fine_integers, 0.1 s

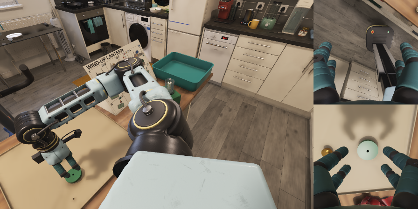R 413 -277 92, -1 0 -100, -78 63 1, 58, tips 19 -37 131, 19 37 131, -19 37 131, -19 -37 131. L 329 228 344, 0 0 -100, 0 -100 0, 112, tips 19 66 131, 19 -66 131, -19 -66 131, -19 66 131. Base. Head -83 44. Camera 64 -81 623, 9 -72 -69, -99 -12 0
41287,-27747,9198,13538,-28218,-24,5786,1894,-3704,13099,1857,3702,13102,-1857,3729,13109,-1857,-3728,13098,32926,22755,34399,-31410,-11,10,11170,1857,6611,13104,1857,-6606,13105,-1857,-6607,13105,-1857,6614,13101,0,0,0,-14497,7667

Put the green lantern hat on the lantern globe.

41763,-26366,5212,14222,-28080,-86,5782,1893,-3722,13100,1857,3729,13104,-1857,3790,13112,-1857,-3760,13099,32899,22737,34410,-31419,-14,7,11170,1858,6611,13104,1857,-6606,13105,-1857,-6607,13105,-1857,6614,13101,3,3,3,-14477,7665
